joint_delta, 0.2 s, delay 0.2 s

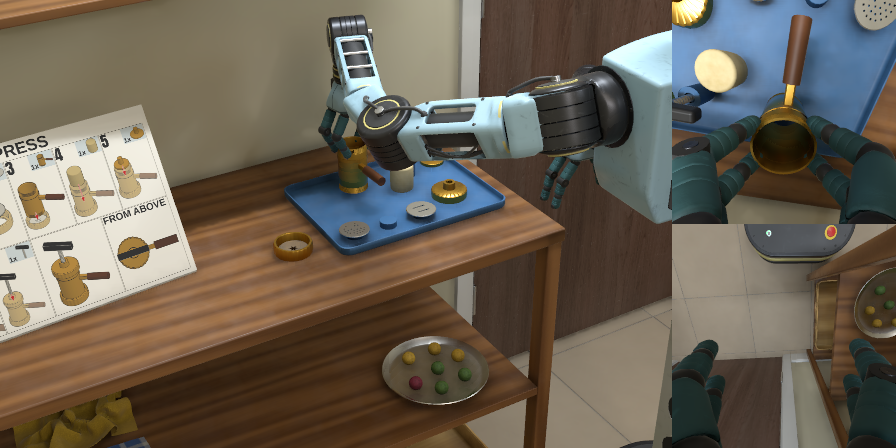R joints 22 9 -39 104 22 -115 -45, 407 -63 -26, 0 0 -100, 0 100 0, 112, tips 19 -66 131, 19 66 131, -19 66 131, -19 -66 131. L joints 67 43 -51 68 -115 103 120, 574 348 103, 0 0 -100, -24 97 0, 38, tips 19 26 130, 19 -28 130, -19 -28 130, -19 27 130. Torso joints 646. Base. Camera -991 1034 948, 79 -33 -51, -41 -91 -5

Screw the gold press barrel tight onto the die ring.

R499501500501500500500500 L398712596649584522756485t499477491i500536484m500537484r500465484 B500500500
